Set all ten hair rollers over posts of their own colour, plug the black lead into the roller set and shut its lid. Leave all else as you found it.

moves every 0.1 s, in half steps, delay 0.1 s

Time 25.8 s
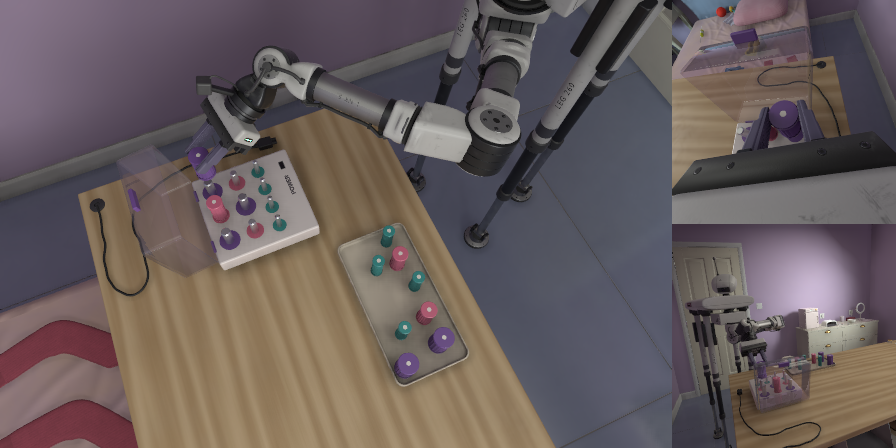C567 R434700366430559459449500586036e560673359

hold
hold
hold
R500514498
R497530495
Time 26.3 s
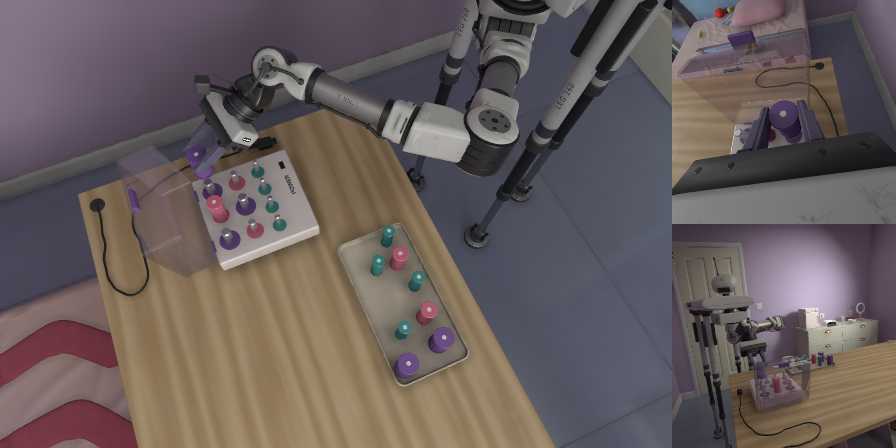C567 R433700366430559459450499586036e559673359

R497542495
R497546497
R500552498
R500556498
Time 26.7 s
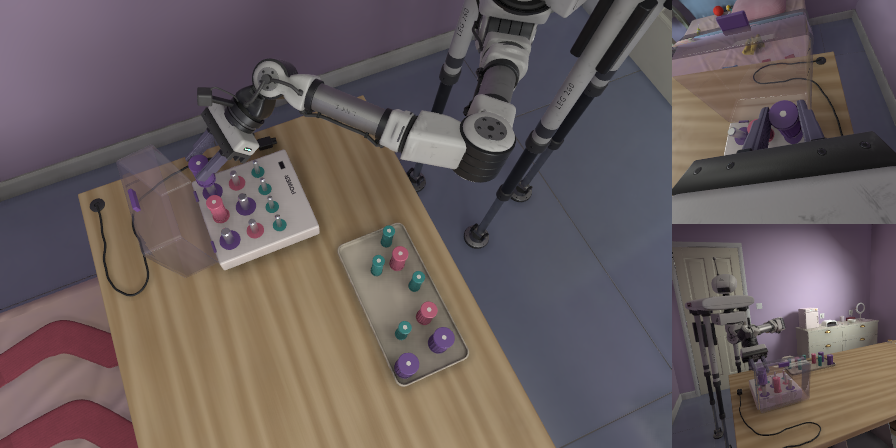C567 R433708365430559459450499586036e559677358

R498550500
R498542500
R500524500
R500514500500500500511
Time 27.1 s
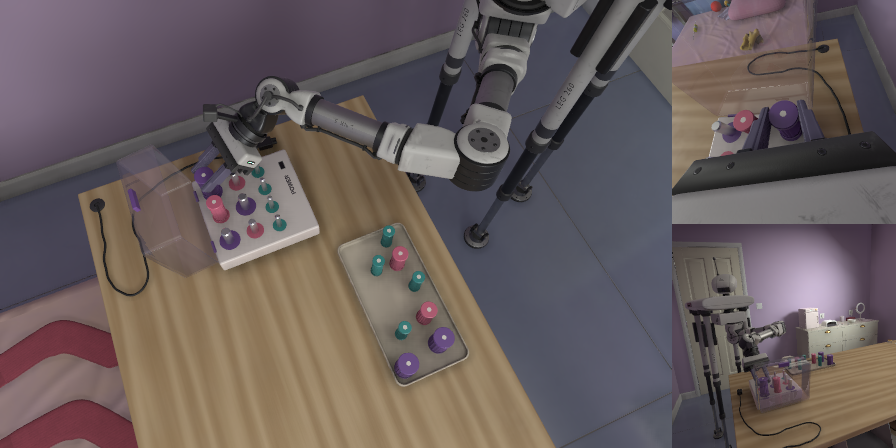C567 R433718365430559459450500586036e558683357

hold
R500502500
hold
hold
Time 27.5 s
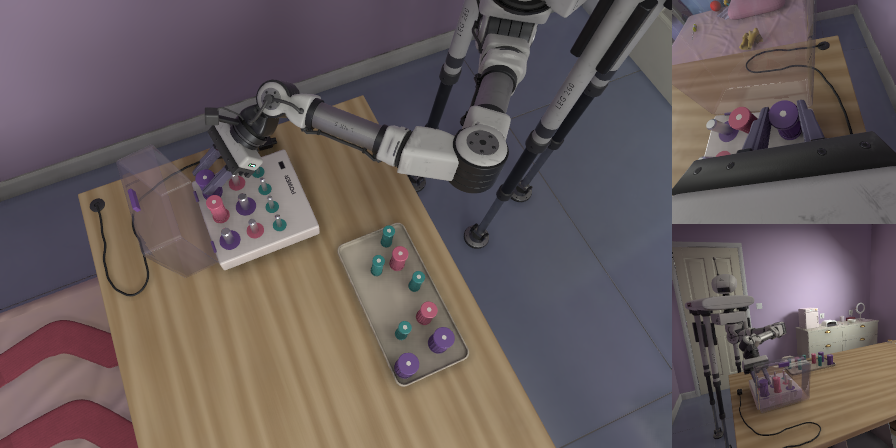C567 R433720365430559459450500586042e558684357

hold
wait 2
R500486502
R504468501500500500492
R521448493
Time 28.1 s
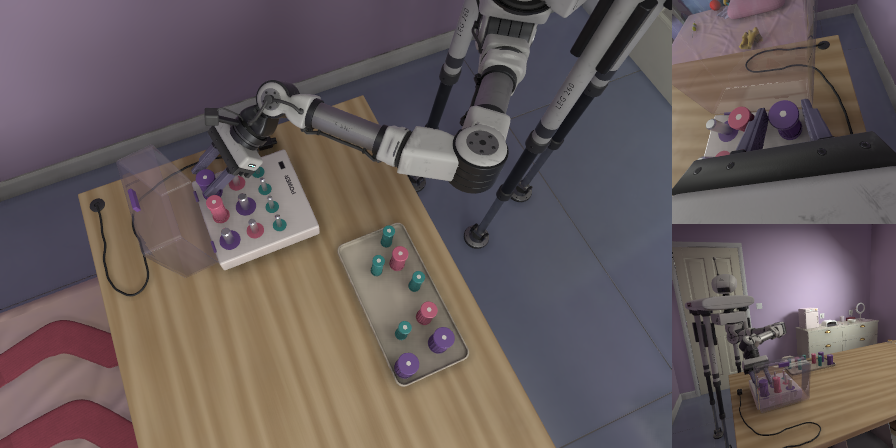C567 R433719365430559459450500586047e558684357

R542442480500498500500e542460494
R567456464500492500500
R585480449500486500500
R593500441500482498500
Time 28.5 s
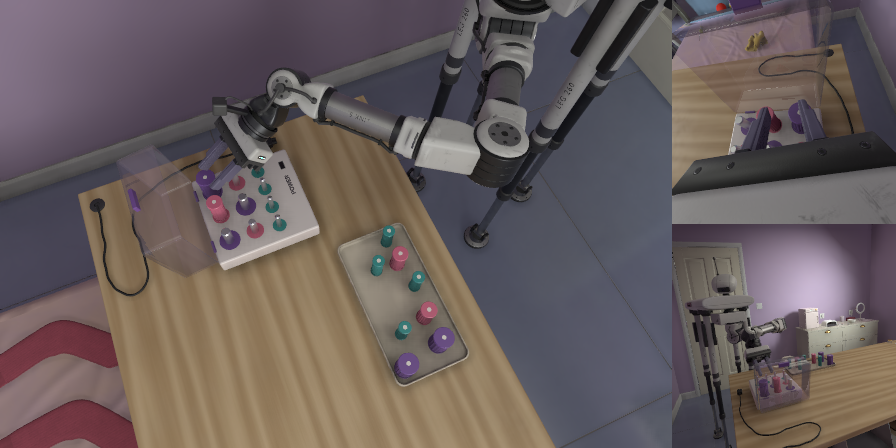C567 R441709361431558458448499585039e566677355

R595506441500480498500
R595508441500480500500
R595508441500480500500e583502497
R595510441500480500500e583496503
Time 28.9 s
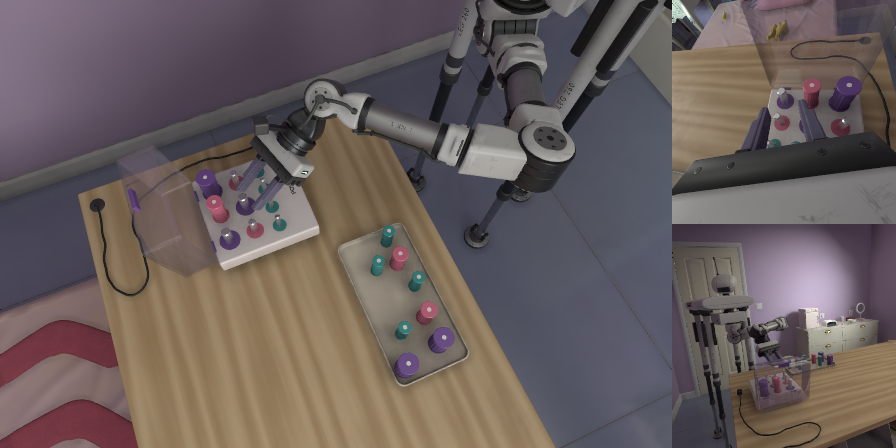C567 R461709349437559449437500577039e584677353

R595508441500480500500
R595508441501480498500
R595508441501480498500
R595508441500480500500
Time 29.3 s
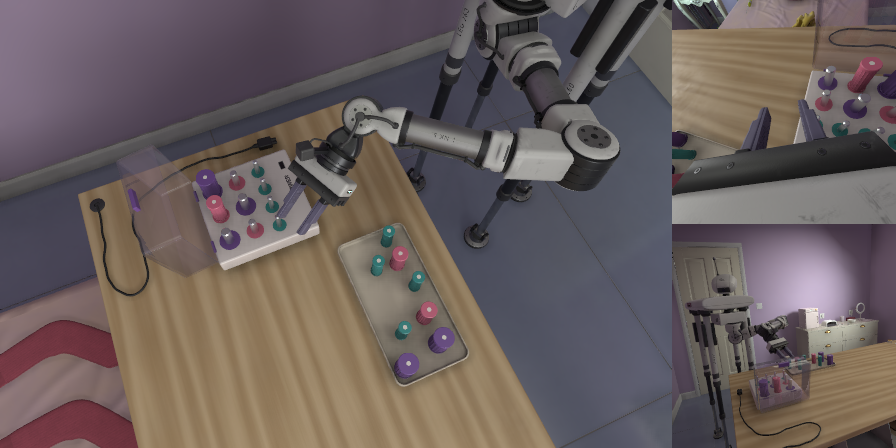C567 R481711337445559441426499568039e601678354

R595508441500480500500e576504519
R595508443500482500500e573502524
R595508443500482498500e572502526
R595508443501480498500e570510527
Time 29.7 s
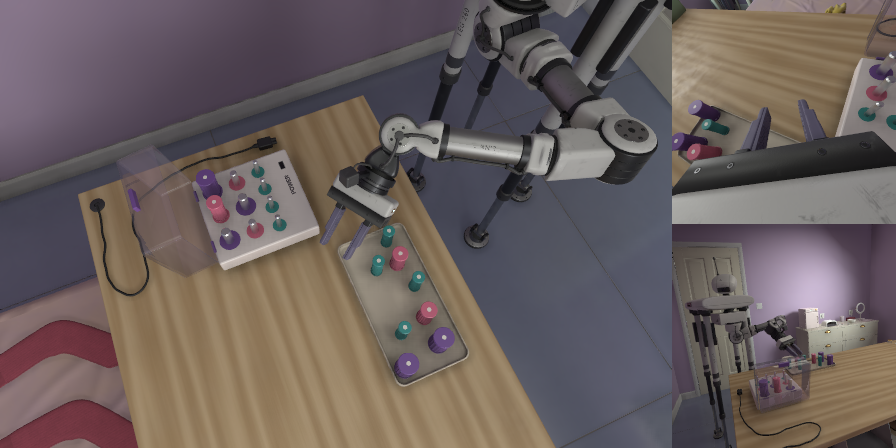C567 R501712325454559434418499557039e618679358

R595508443502480500500e567510529
R595510443500482500500e567508533
R595512443500484500500e562508535
R591516443500482500500
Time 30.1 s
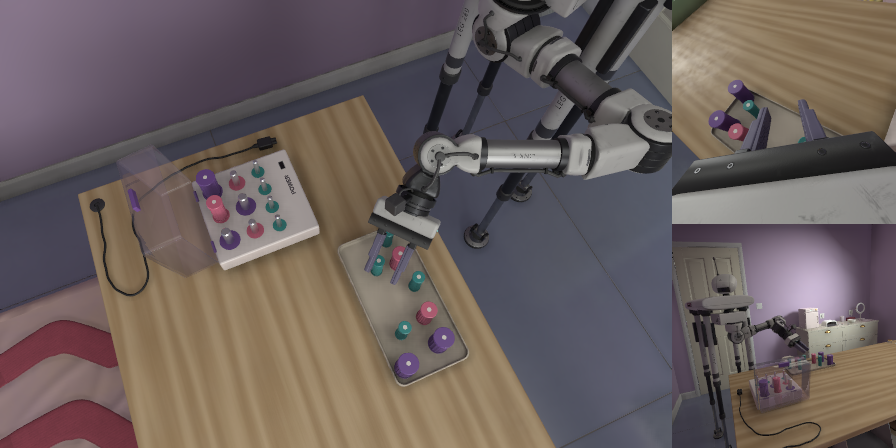C567 R521714313463559428411500545039e632681365

R585518449500480500500
R563516462500484498500
R540510476500490498500
R520506487
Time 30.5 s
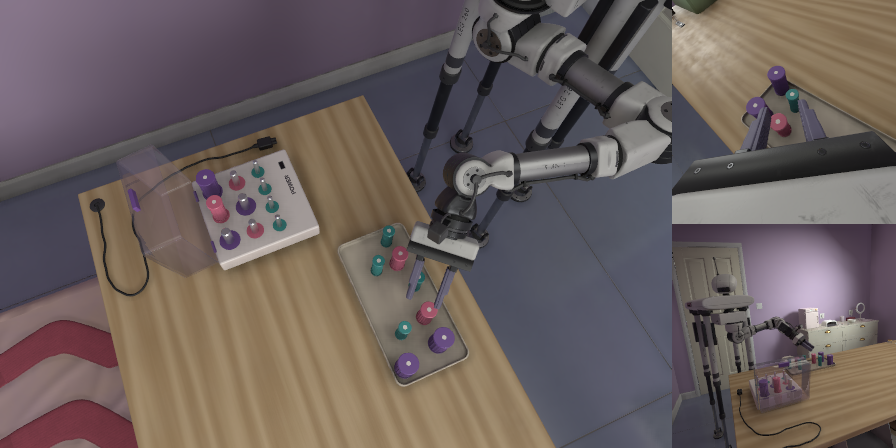C567 R538717303473560424406500534039e642684370

R507504496500498500500
R502500500
R500500500
hold
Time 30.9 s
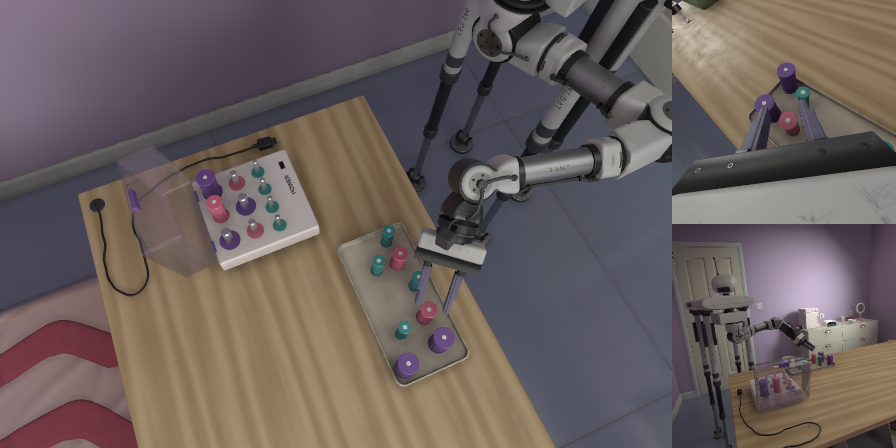C567 R541718302475560424405500532039e643684371

hold
R497508497
R496520493
R496536493
R497546495e497524495
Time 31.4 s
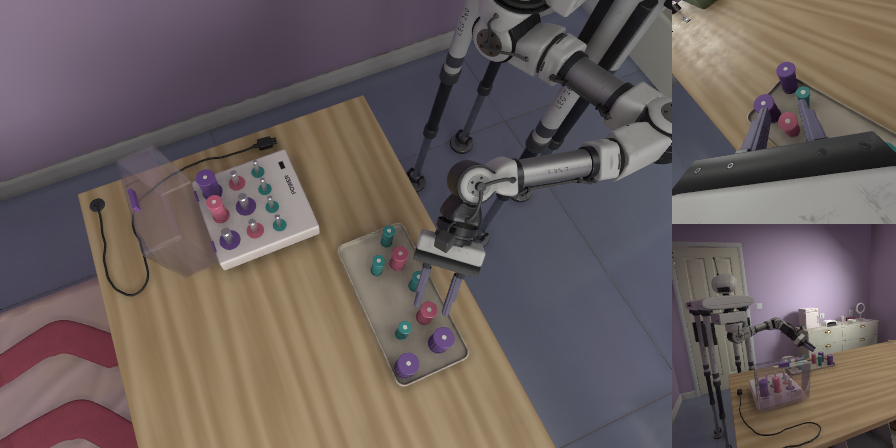C567 R541720301475560424405500532039e642686370

R500544498e497520497
R500532500e502514500
R500518502
R500508500
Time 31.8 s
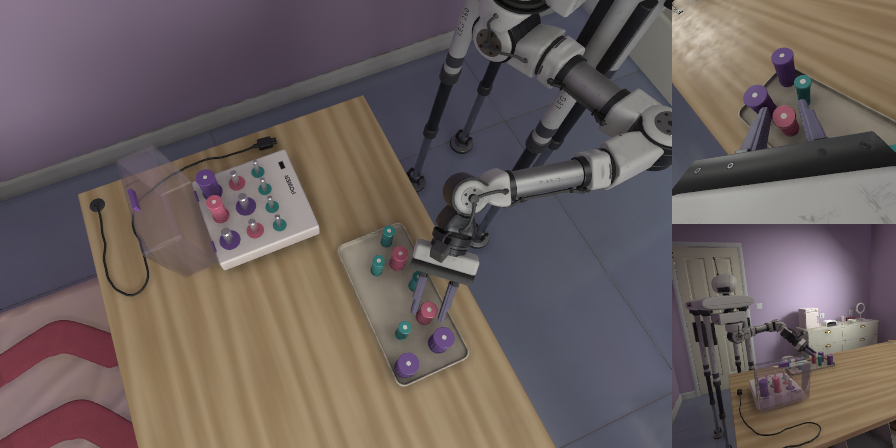C567 R540729300475560424405500532039e642690370

R500504500
hold
hold
R500500500500500500461
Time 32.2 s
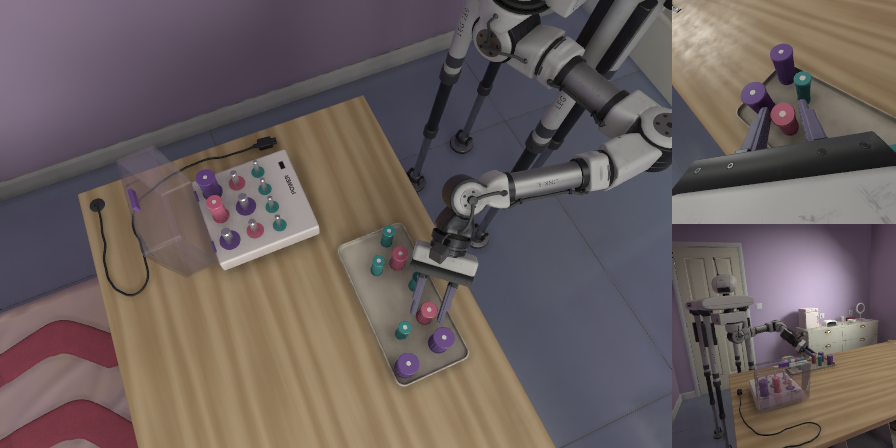C567 R540730300475560424405500532039e642690370

hold
hold
hold
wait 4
R500484500
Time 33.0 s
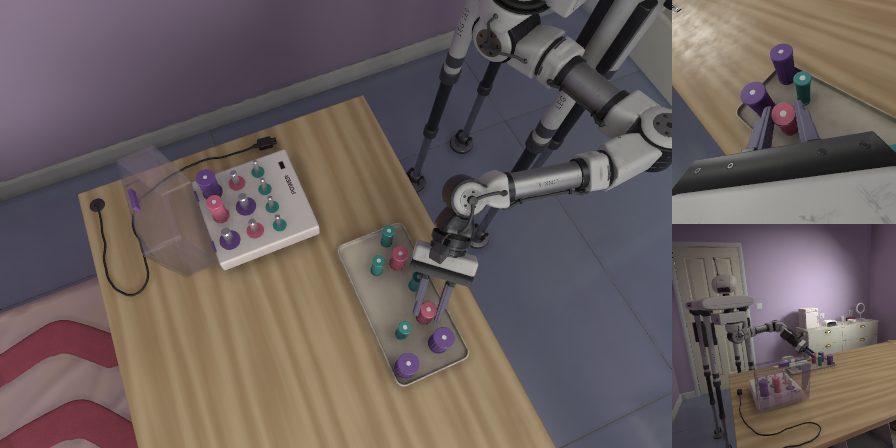C567 R540730300475560424405500532029e642690370

R500464500
R500434500
R497412503
R479406517e485442499
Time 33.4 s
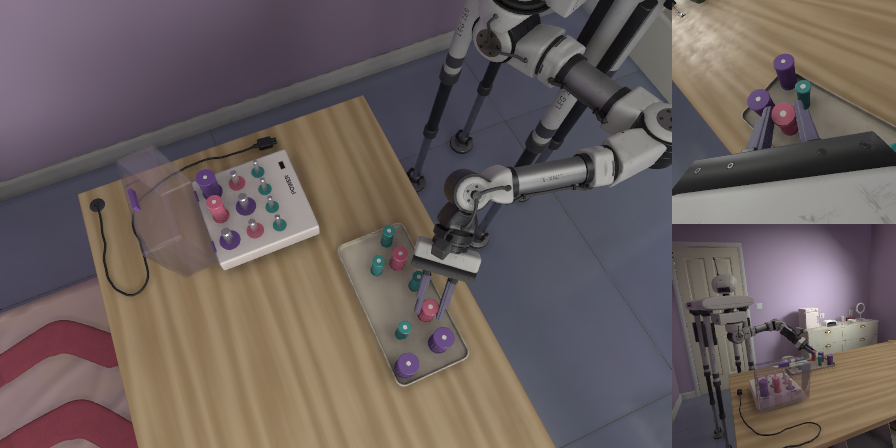C567 R540723300475560424405500532029e642687370

R456414533500504500500e469444491
R431438549500510500500e463456484
R418464561500518500500e456472480
R411482566500520500500e453482476
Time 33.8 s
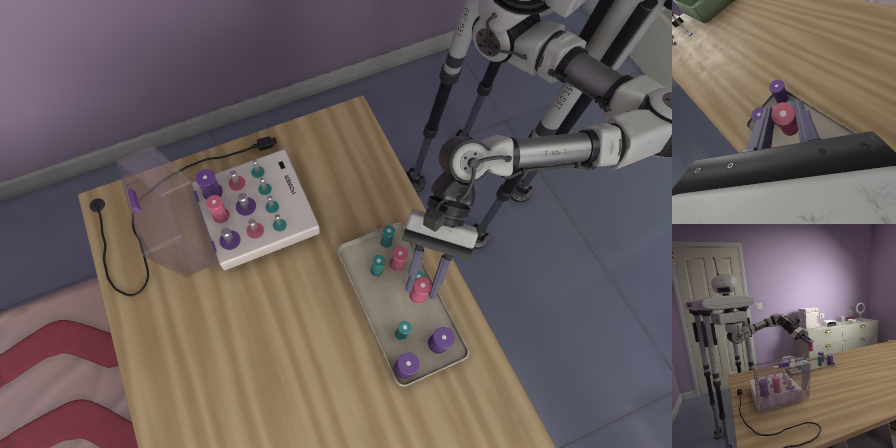C567 R532705306472560425406500535029e637676369

R409492569500520500500e448488473
R407496567500520500500e442488473
R407498569500522500500
R407498569500522502500
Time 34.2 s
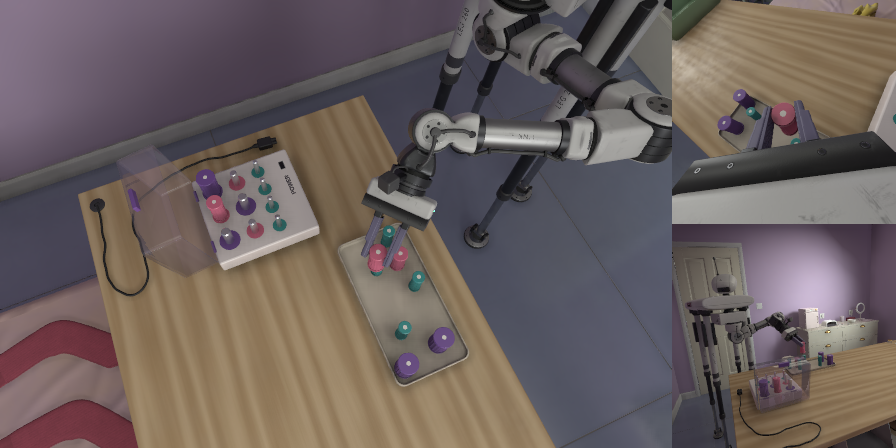C567 R513703320462560430412500548029e626672363

R407496569500522502500
R407496569500522500500
R410496571500522500500
R410498571500522500500e425488487
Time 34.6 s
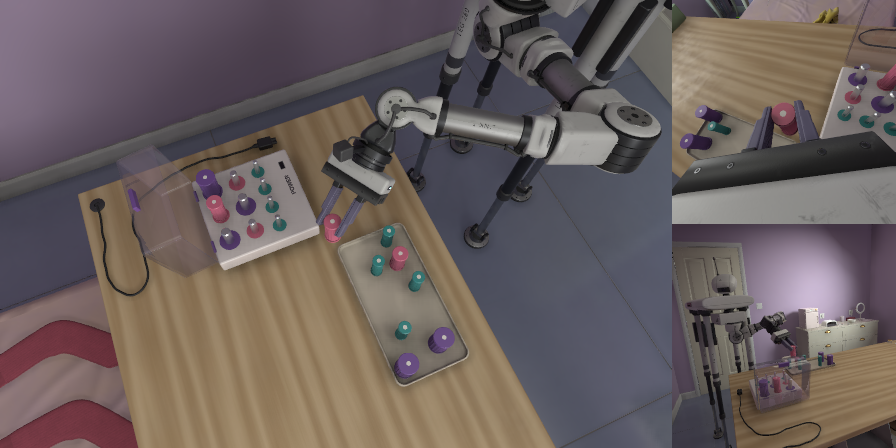C567 R493702334451560437421500561029e611671358

R410496571500522500500
R409496569500522500500
R410496571500522502500
R410496571500522502500
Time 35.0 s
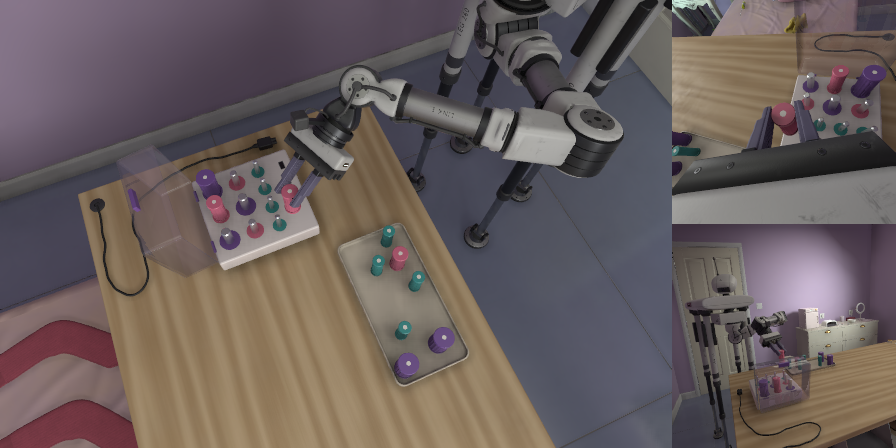C567 R474702349442560445431500573029e595670355

R410496571500522500500
R411496568500520500500e418492509
R419496564500518500500
R438496550500514502500
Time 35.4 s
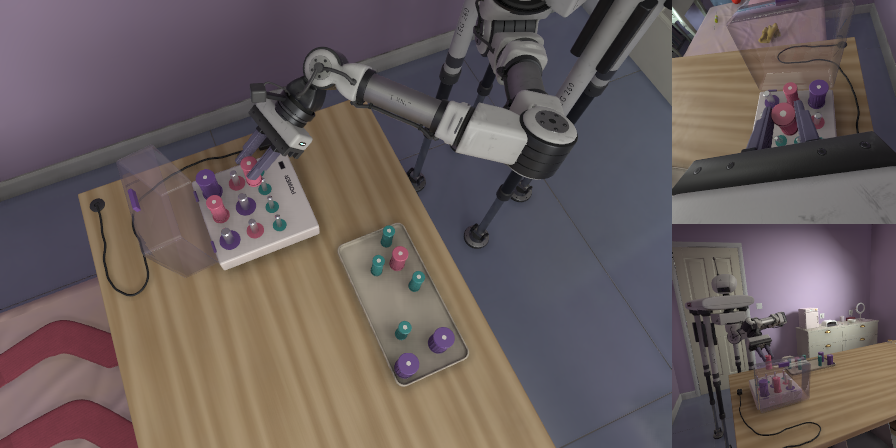C567 R455701363434560455443500582029e577669356

R460498530500510502500
R481500515
R493498506500502500500
hold
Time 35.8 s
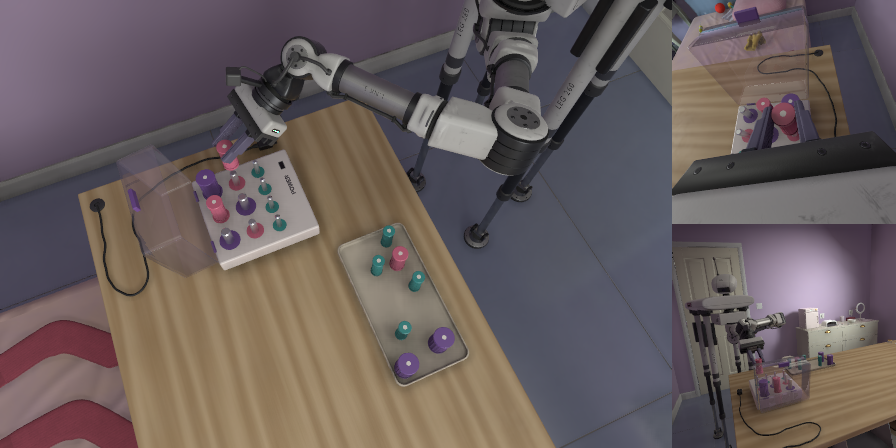C567 R446701371431560460449499586029e568669357

hold
hold
R501514498
R500530498
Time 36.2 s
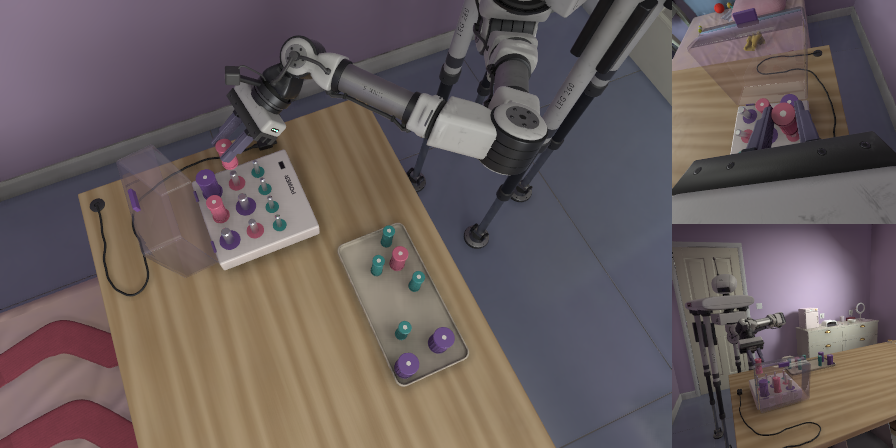C567 R445700371430560460450499586029e568669357

R500542498
R500546498
R500552498
R500556500
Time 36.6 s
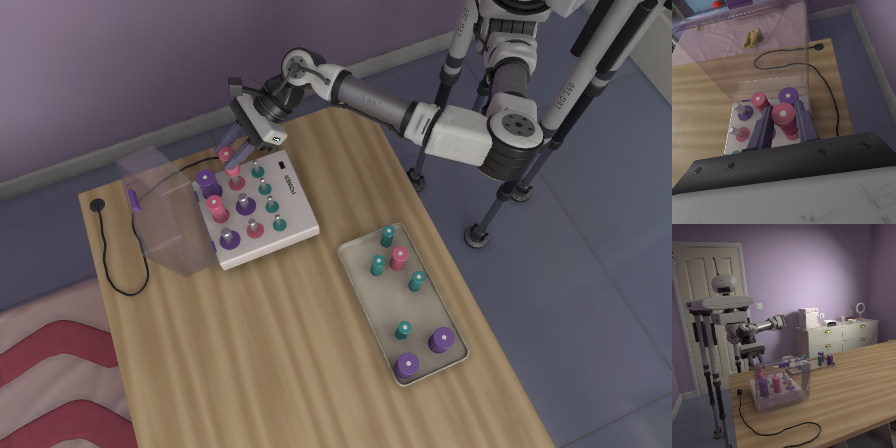C567 R445708371430560460450500586029e568673356

R500550500
R500540500
R500524500
R500512500500500500511
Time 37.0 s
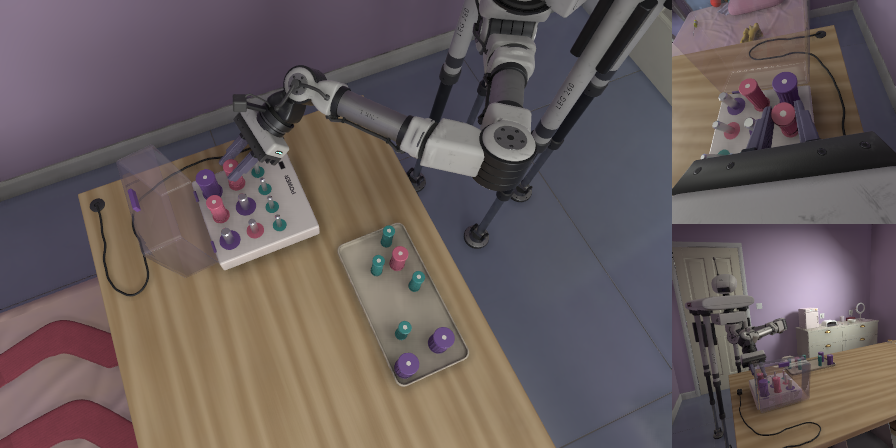C567 R445718371430560460450500586029e567679355

R500504500
hold
hold
hold
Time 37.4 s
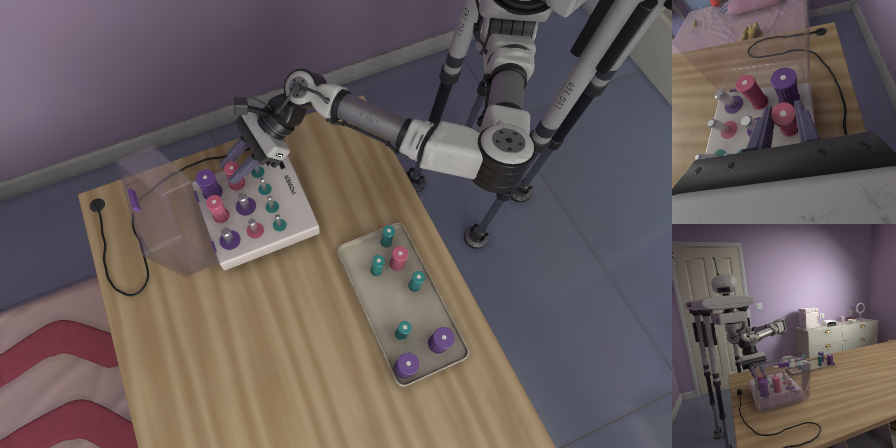C567 R445720371430559460450500586033e567680355

hold
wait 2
R500484502
R506466501500500500506e507472504
R522448489
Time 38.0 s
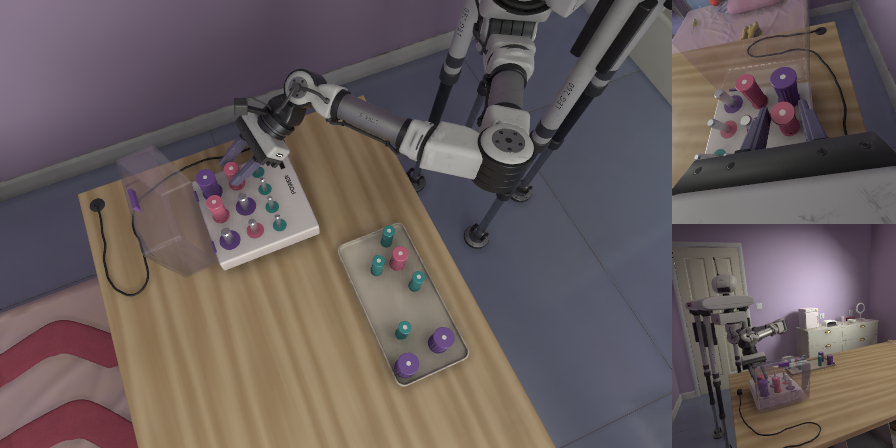C567 R445719371430560460450500586040e567680355

R543440471500498500500
R564458450500494500500
R579482434500490500500
R585502426500488500500
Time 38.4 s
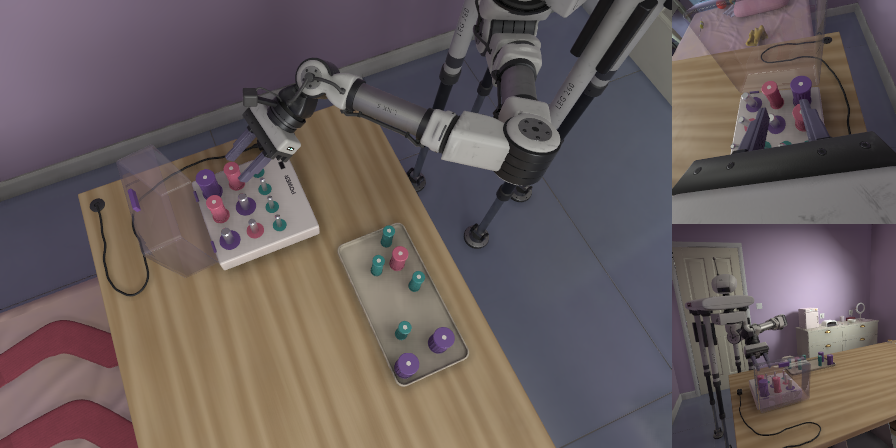C567 R454709365431559458448500585046e577674354

R587508426500486500500e594504498
R587508426498486500500e594502505
R587508426498486500500
R587508426500486500500
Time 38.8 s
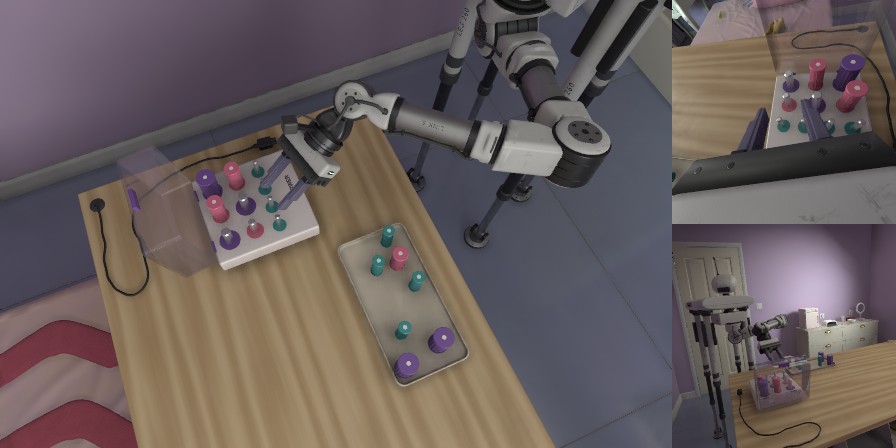C567 R472709350435559452440500580046e597675354

R587508426500486500500
R587508426500486500500e583508521
R587508426500486500500e582506526
R587508426500486500500e574508528
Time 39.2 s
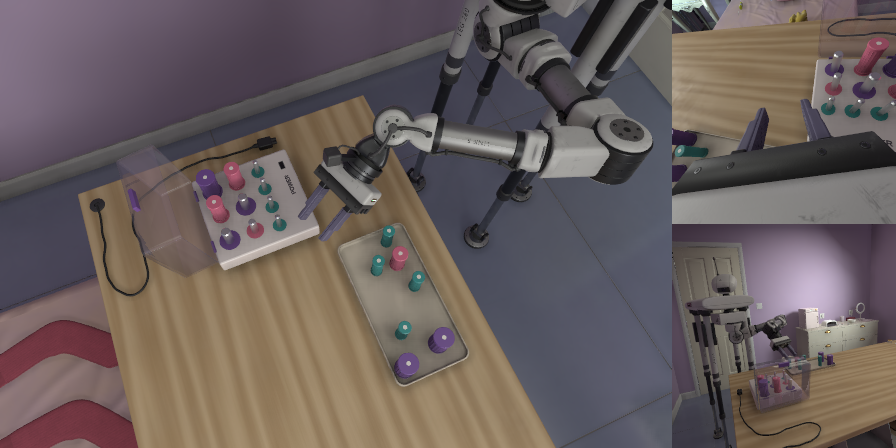C567 R490711335440558445433500574046e615678358

R589508425500486500500e571510531
R589508425500486500500
R587508426500486500500
R587508426500486500500
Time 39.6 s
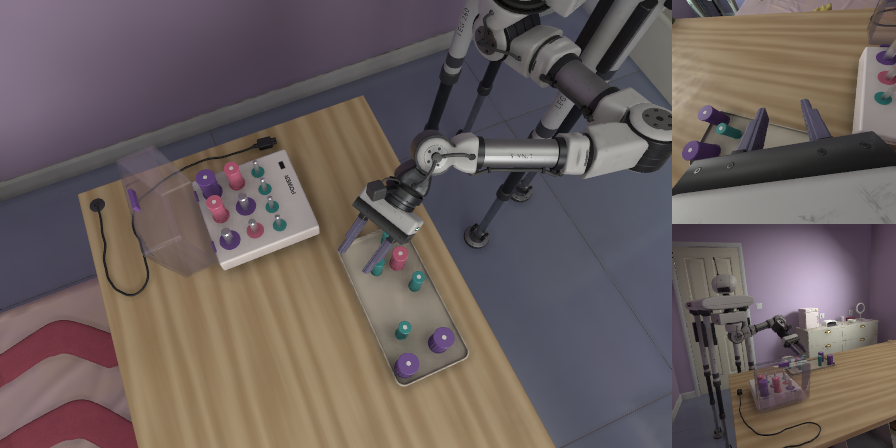C567 R509712319445558440426499567046e631680364

R587508426498486500500e549508532
R588510428498486500500
R586510428500486500500
R584514429500486500500
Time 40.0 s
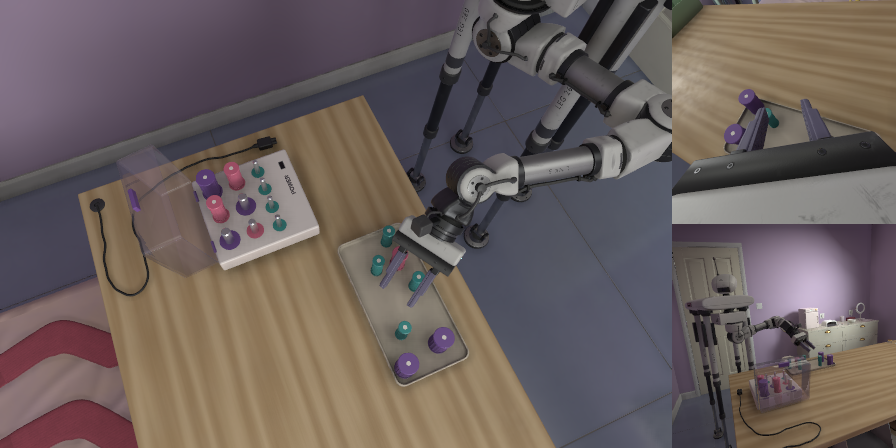C567 R527714304451557434419500559046e642682371

R581516434500486500500e528510522
R560516451500490500500
R538512468500492500500
R517508486
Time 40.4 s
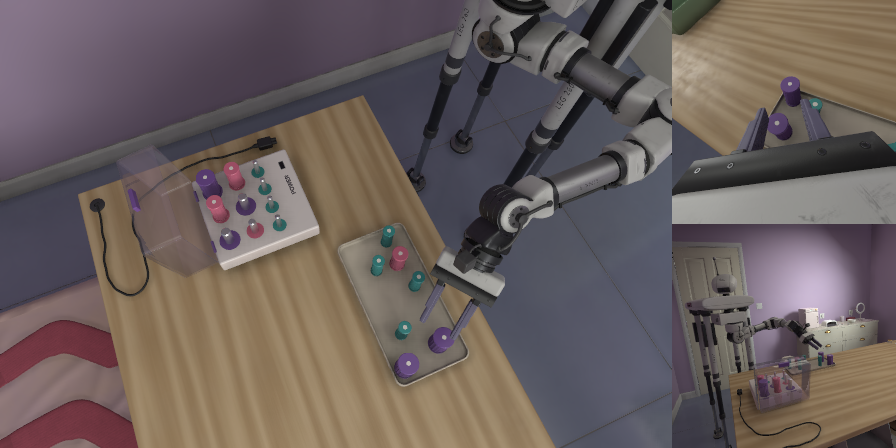C567 R544717291457558430414499552046e648685375

R507504494
hold
hold
hold
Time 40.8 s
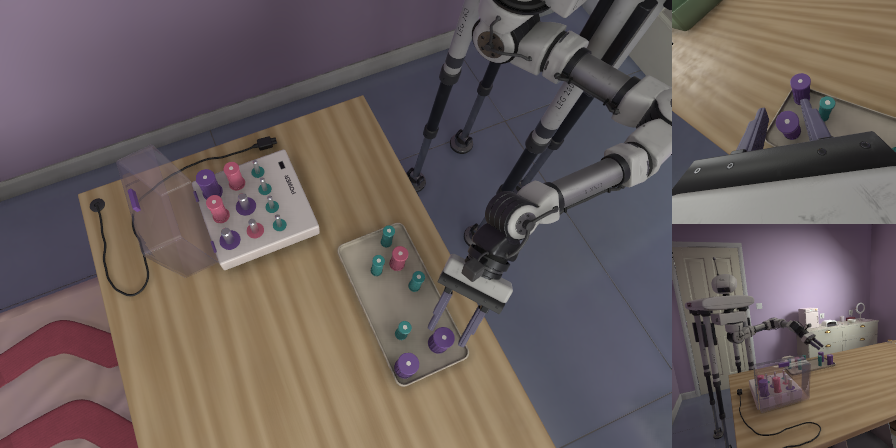C567 R546718289459558429413499550046e648686376

R499508494
R498518490
R498536492
R499546496
R500542498
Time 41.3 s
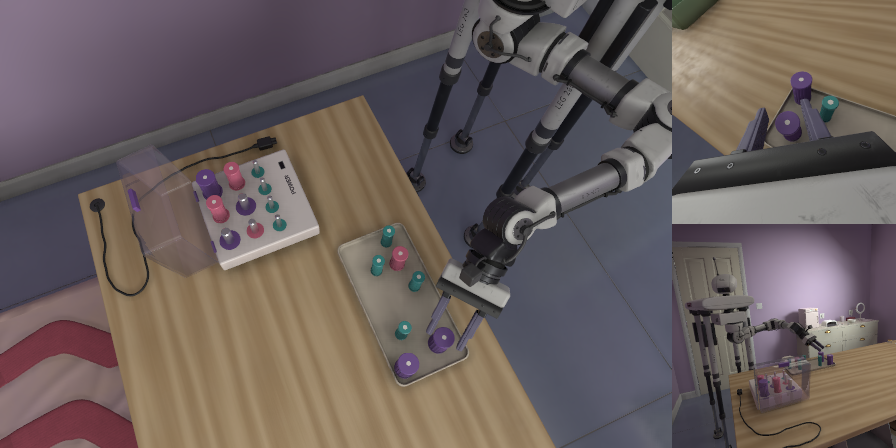C567 R546722288459558429413500550046e648688375

R500532500
R502518500
R502508500
R500504500
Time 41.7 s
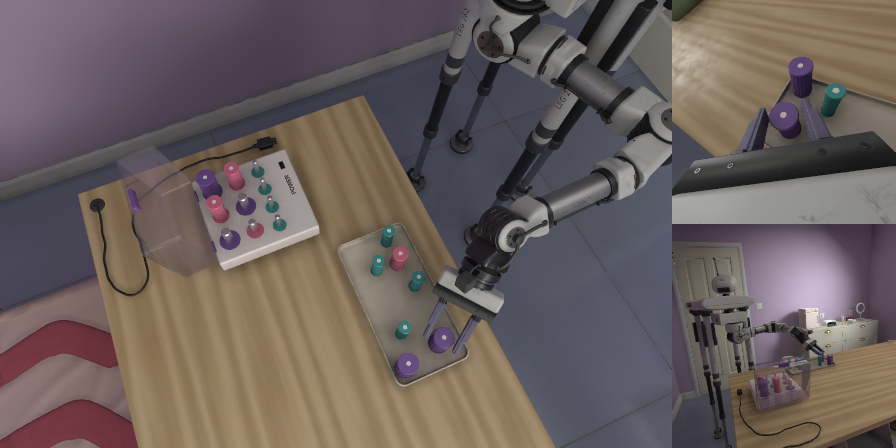C567 R545729288459558429413500550046e648693374

hold
hold
R500500500500500500460
R500500500500500500460
R500500500500500500460
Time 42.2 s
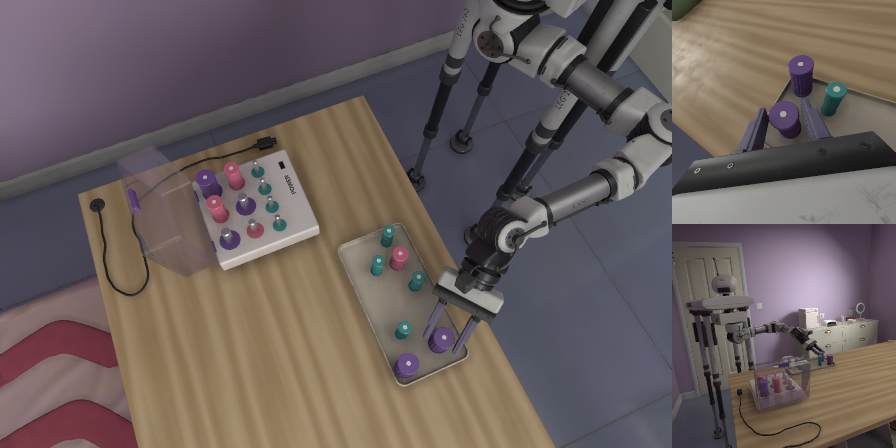C567 R545730287459558429413500550046e648694374

R500500500500500500461
hold
hold
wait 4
R500486500e500482502
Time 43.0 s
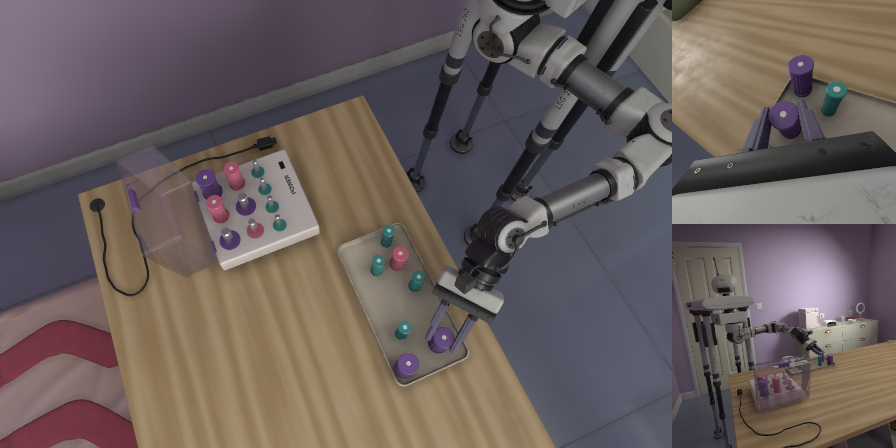C567 R545730287459558429413500550036e648694374

R500466500
R500434500
R497412503
R480406511
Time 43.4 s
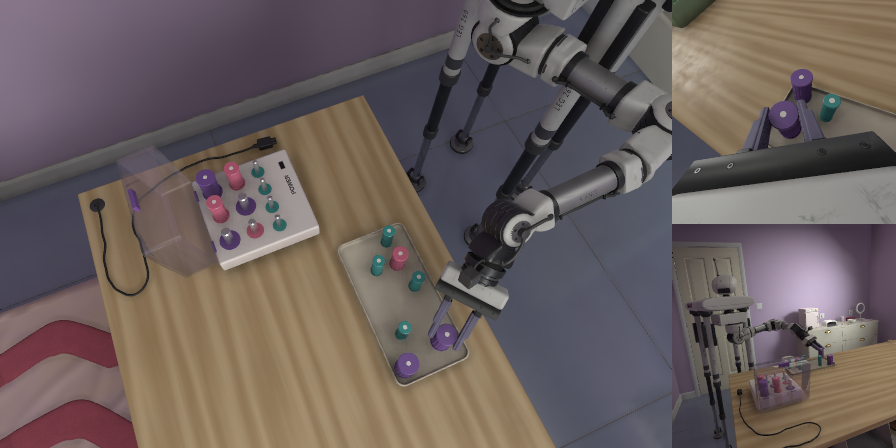C567 R545720287459558429413499550036e648689375

R458414522500502500500e475442489
R430436535498508500500e467454481
R412460545498514500500
R403482550500518500500
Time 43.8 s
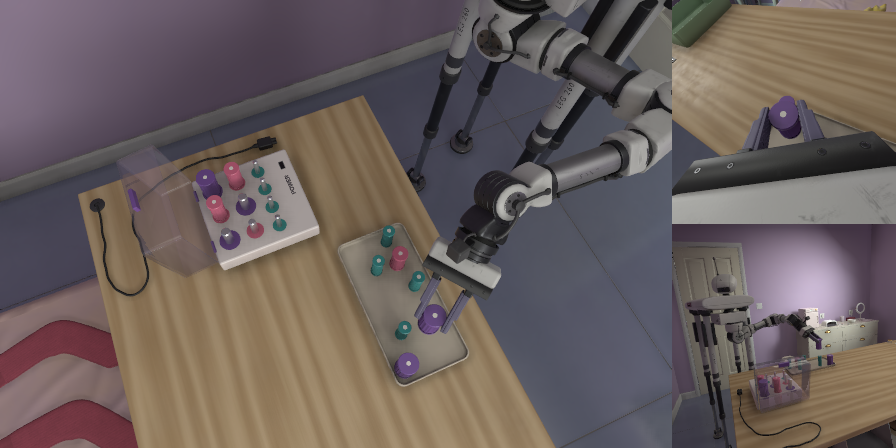C567 R535704293456557431415500553036e643677373

R401490550500518500500
R399494553500518500500
R399496553500518500500e441488469
R401498552500518500500e440488471
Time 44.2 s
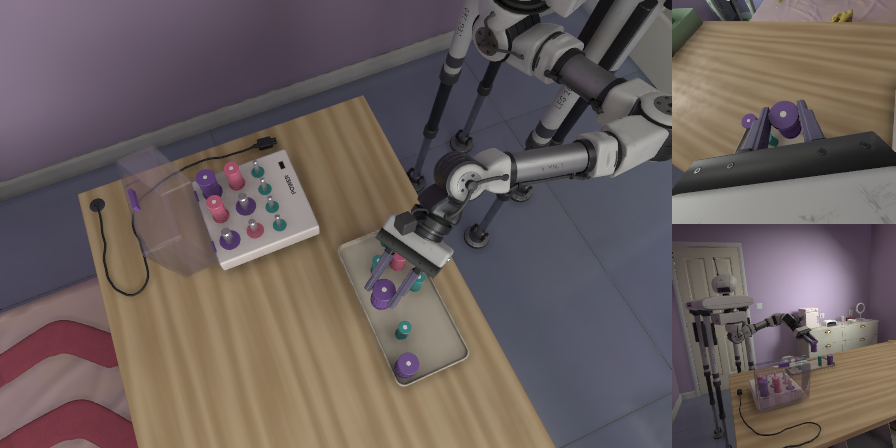C567 R514702303448557437423500564036e633675366

R401498552500518500500e436492472
R401498552500518500500e432496473
R401496552500516502500e430496475
R403496552500516502500
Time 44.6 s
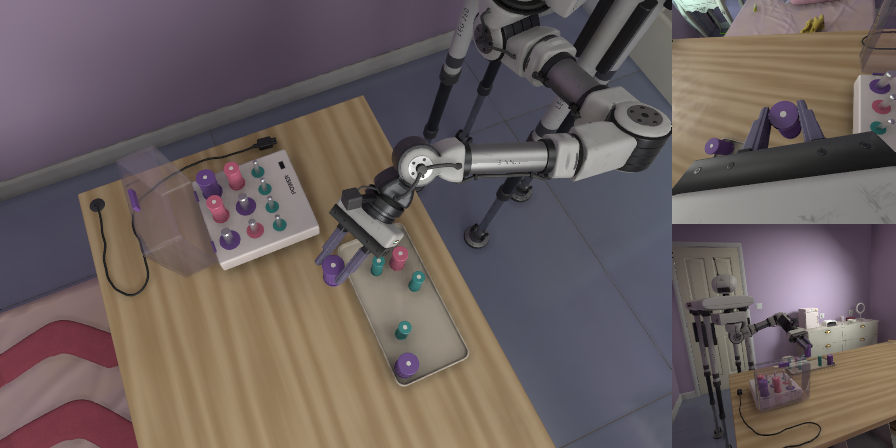C567 R493702314440558444432500573036e619673360

R401496552500518500500
R401496552500518500500
R401496552500518500500
R401496552498518500500
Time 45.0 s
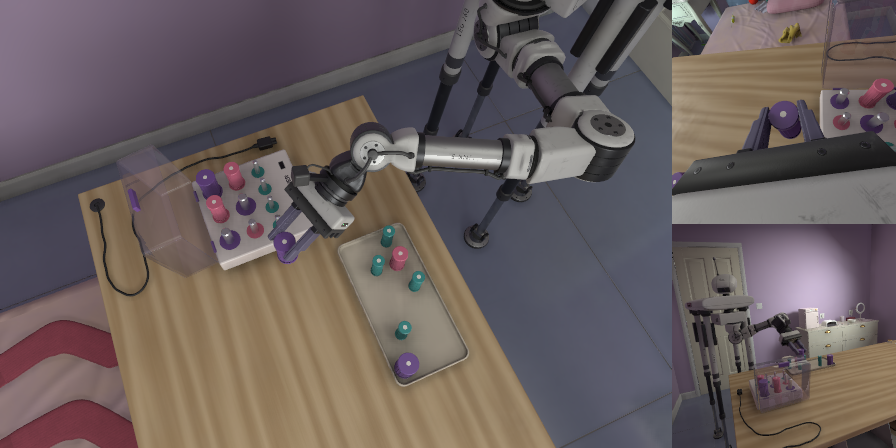C567 R472701325434558452441500581036e603673356

R401496552499518502500e419496495
R405496551500518502500
R413494549500516500500
R435496536500512500500
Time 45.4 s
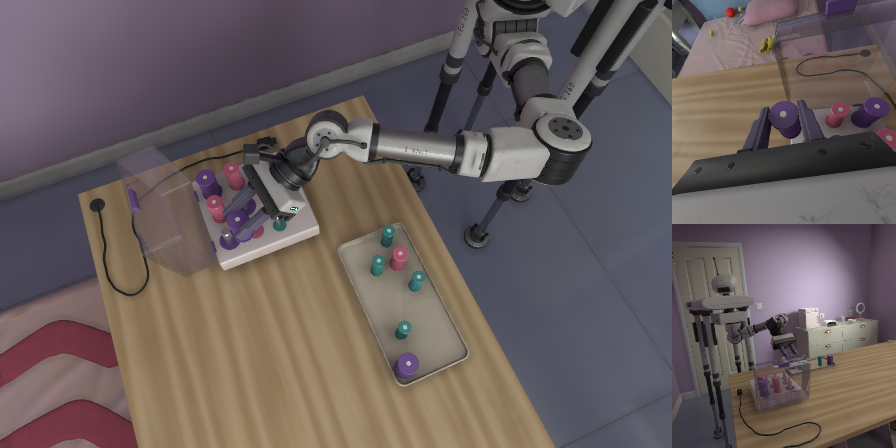C567 R452701335428557461452500588036e586673354

R458498522500508500500
R480498511
hold
hold
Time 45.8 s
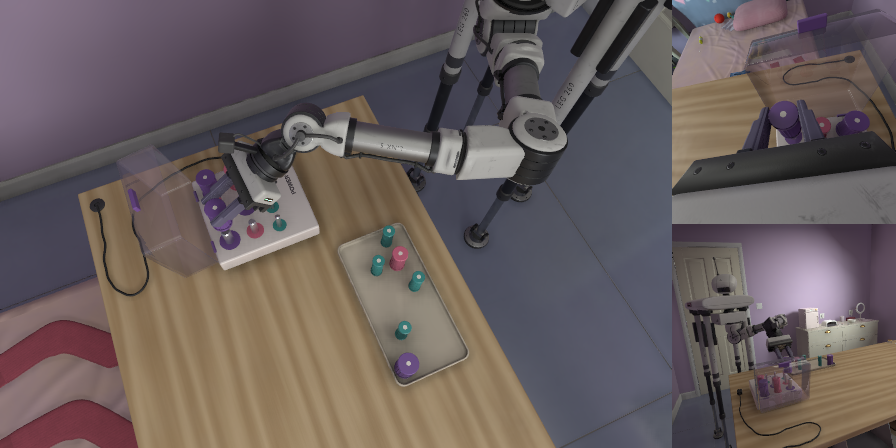C567 R444700340426558464456500590036e577673355

hold
R500500500
R500502500
R501514496
R503528493
R501540494
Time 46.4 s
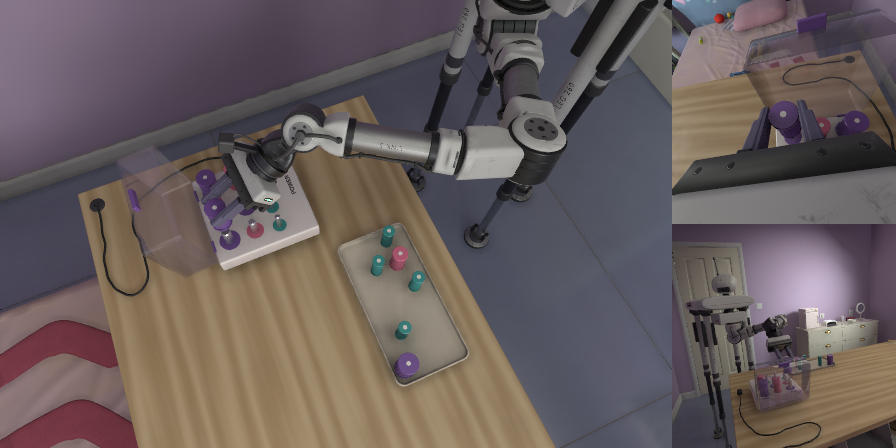C567 R444701339426557464456500590036e577674354

R501546496
R500550498
R500556498
R500552500
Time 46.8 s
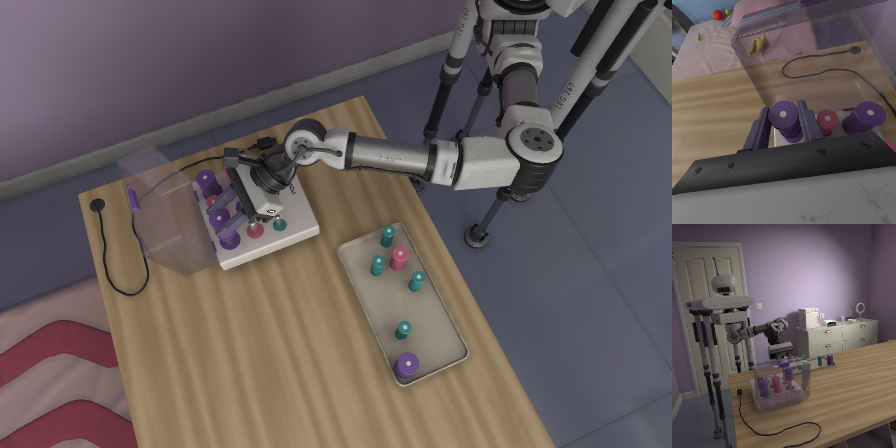C567 R444710338426557464456500590036e577679353

R500540500
R500524500
R500512500500500500511
hold
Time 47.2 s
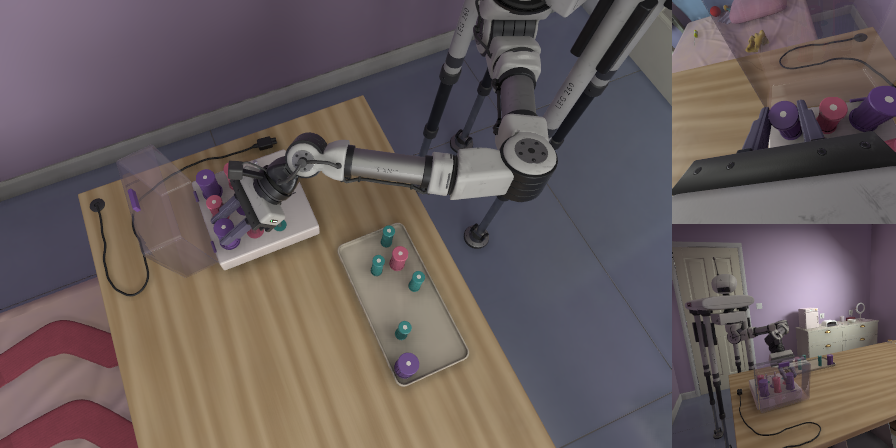C567 R444719338426557464456500590036e577684352

hold
R500500500
hold
hold
R502484501
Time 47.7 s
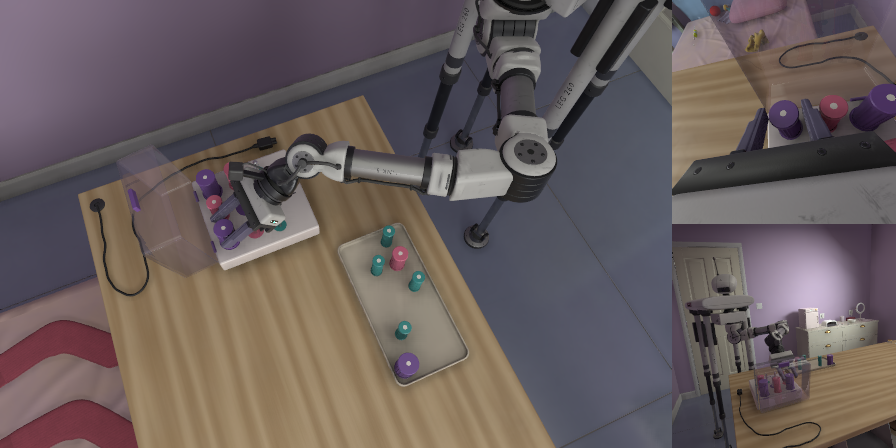C567 R444720339426557464456500590047e577684352

R507468503500500500485e505476503
R525450502e526462504
R550444503500498500500
R581462503501494498500
